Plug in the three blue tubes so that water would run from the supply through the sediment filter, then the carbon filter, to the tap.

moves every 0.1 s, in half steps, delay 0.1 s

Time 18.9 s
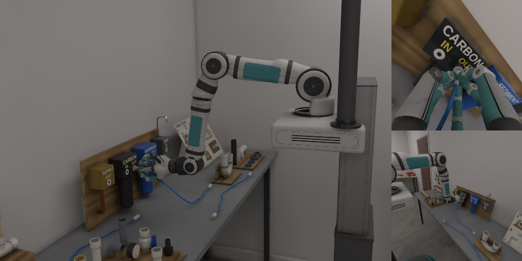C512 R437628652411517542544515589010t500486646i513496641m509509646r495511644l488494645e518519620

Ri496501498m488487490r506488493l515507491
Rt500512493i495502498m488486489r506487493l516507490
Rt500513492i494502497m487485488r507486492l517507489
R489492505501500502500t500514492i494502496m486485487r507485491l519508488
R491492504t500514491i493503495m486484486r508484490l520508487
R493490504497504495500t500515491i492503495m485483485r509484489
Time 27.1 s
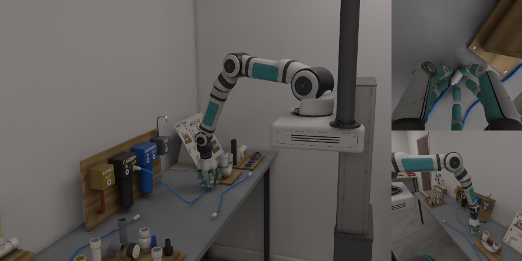C512 R511670712508598516574505433037t500473646i525492647m516521647r484522647l475492647e543523662

R502504499
R502504499
R502504499
R502504499
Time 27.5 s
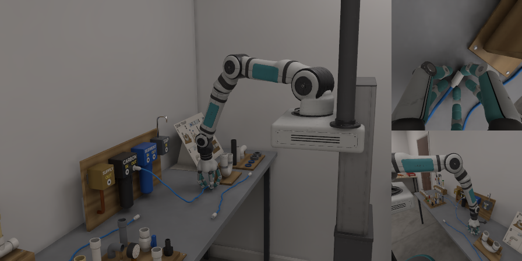C512 R511671713508598516574505433037t500473646i525492647m516521647r484522647l475492647e543524662

hold
hold
hold
hold
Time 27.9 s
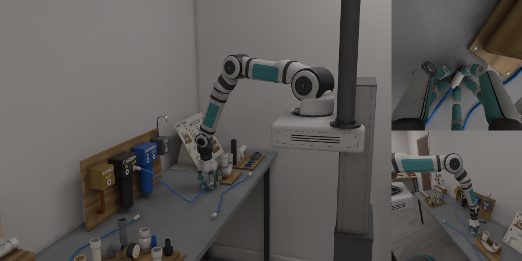C512 R511672713508598517574505433037t500473646i525492647m516521647r484522647l475492647e543524662

Rr501499500
Rl501500500
hold
Rt500501500m499499500r501499500l501500500
Rt500504500m497496500r503496500l504501500
Rt500505500m496496500r503496500l505502500
Rt500505500m496495500r503495500l505502500
Rt500505500m496495500r503495500l505502500
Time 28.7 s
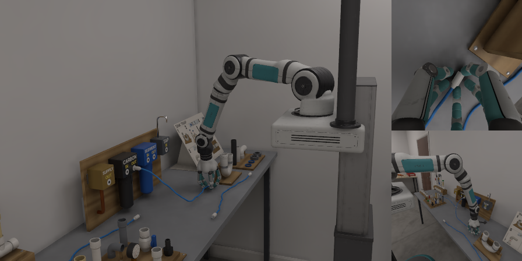C512 R511672713508598517574505433030t500477646i525492646m513518647r487518647l478493647e543524662

Rt500505500m497495499r503495499l505502499
Rt500505500m496495499r504495499l505502499
Rt500505500m497495500r501499499l505501500
Rt500505500m497496500r500500499l501500500
